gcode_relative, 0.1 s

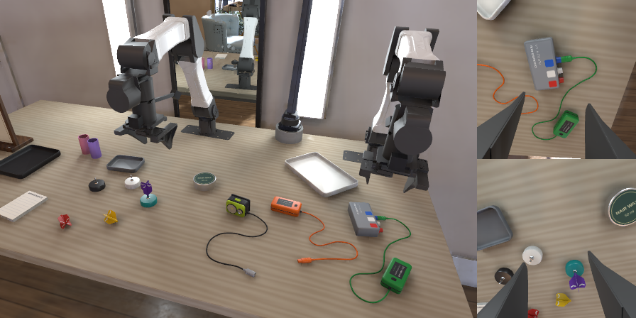R 399 -297 127, 1 -2 -100, 0 100 -2, 75. L 400 296 132, 3 -1 -100, 8 100 -1, 75. Camera 1085 175 560, -81 -28 -52, -33 94 1

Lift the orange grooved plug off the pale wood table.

T2 G91 G1 X1.9 Y-0.8 Z-0.5 A0.0 B-0.1 C1.0 S72.8
